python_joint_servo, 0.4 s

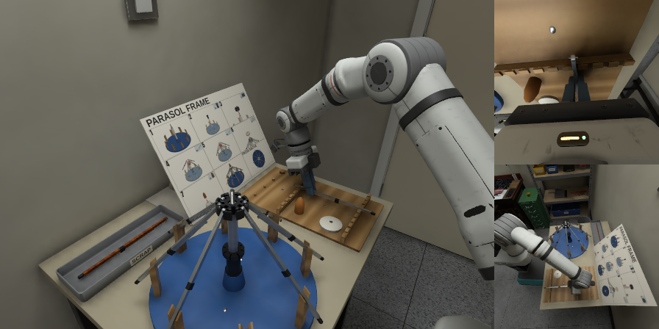R joints 25 49 79 -12 72 -26, 555 -283 17, -37 -4 -93, 10 -99 0, 5. Torso joints 347. Base. Camera 208 404 537, 57 -65 -50, -75 -66 1
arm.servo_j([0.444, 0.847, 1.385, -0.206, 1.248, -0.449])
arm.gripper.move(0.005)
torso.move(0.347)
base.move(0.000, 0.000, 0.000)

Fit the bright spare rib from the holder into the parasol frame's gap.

arm.servo_j([0.443, 0.839, 1.383, -0.205, 1.258, -0.451])
arm.gripper.move(0.000)
